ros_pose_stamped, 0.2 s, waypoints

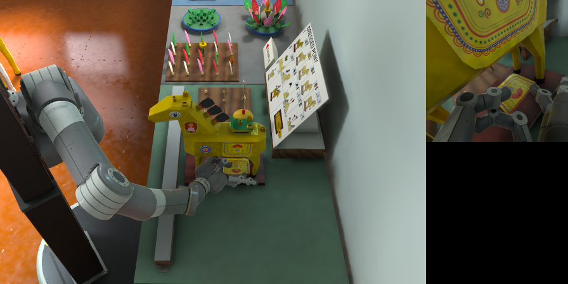R 517 -238 58, 86 38 -33, 24 -88 -41, 43, tips 0 15 157, 30 126 156, 0 81 177, -30 -25 119. Base. Camera -23 -949 1266, 35 52 -78, 82 -57 -1
pose: {position: {x: 0.5170, y: -0.2376, z: 0.0577}, orientation: {x: -0.814, y: 0.011, z: -0.527, w: 0.243}}
gripper: {position: 0.0431}
thumb: {thumb_x: 0.0000, thumb_y: 0.0146, thumb_z: 0.1573}
index: {index_x: 0.0303, index_y: 0.1258, index_z: 0.1559}
middle: {middle_x: 0.0000, middle_y: 0.0810, middle_z: 0.1772}
ring: {ring_x: -0.0303, ring_y: -0.0254, ring_z: 0.1193}
base: {forward: 0.0000, left: 0.0000, turn_left: 0.000}

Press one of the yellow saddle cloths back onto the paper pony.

pose: {position: {x: 0.5205, y: -0.2327, z: 0.0577}, orientation: {x: -0.814, y: 0.011, z: -0.526, w: 0.246}}
gripper: {position: 0.0407}
thumb: {thumb_x: 0.0000, thumb_y: 0.0152, thumb_z: 0.1567}
index: {index_x: 0.0303, index_y: 0.1282, index_z: 0.1533}
middle: {middle_x: 0.0000, middle_y: 0.0779, middle_z: 0.1805}
ring: {ring_x: -0.0303, ring_y: -0.0252, ring_z: 0.1185}
base: {forward: 0.0000, left: 0.0000, turn_left: 0.001}
